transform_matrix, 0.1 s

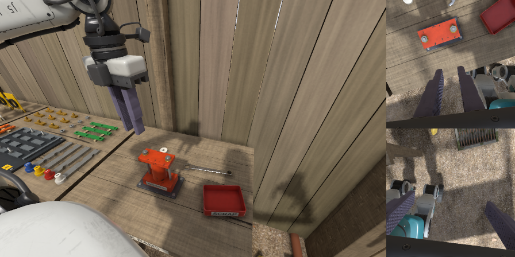R 300 -270 361, 0 0 -100, 0 -100 0, 128. L 297 382 327, 5 -2 -100, 18 -98 3, 26. Base. Camera 138 56 544, 64 53 -56, 64 -77 0
right matrix: 1.000 -0.001 0.001 0.300 -0.001 -1.000 0.002 -0.270 0.001 -0.002 -1.000 0.361; gripper: 0.128
left matrix: 0.982 0.180 0.047 0.297 0.182 -0.983 -0.023 0.382 0.042 0.031 -0.999 0.327; gripper: 0.026
base: 0.000 0.000 0.000

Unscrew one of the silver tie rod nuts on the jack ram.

right matrix: 1.000 -0.001 0.001 0.300 -0.001 -1.000 0.001 -0.270 0.001 -0.001 -1.000 0.362
left matrix: 0.967 0.248 0.060 0.296 0.250 -0.968 -0.033 0.404 0.050 0.047 -0.998 0.319
